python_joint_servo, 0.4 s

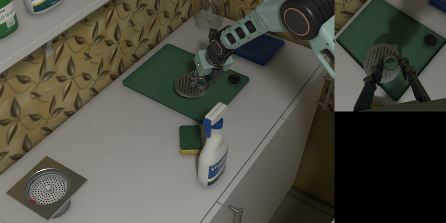R joints -3 46 -16 94 4 13 21, 677 -144 98, 43 -23 -87, -49 -87 -1, 42. Torso joints 428. Base. Camera -2 780 1078, 48 -53 -70, -75 -66 -1
arm.servo_j([-0.058, 0.800, -0.287, 1.648, 0.063, 0.235, 0.366])
arm.gripper.move(0.042)
torso.move(0.428)
base.move(0.000, 0.000, 0.000)

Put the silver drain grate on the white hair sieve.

arm.servo_j([-0.159, 0.726, -0.239, 1.671, 0.004, 0.270, 0.345])
arm.gripper.move(0.032)
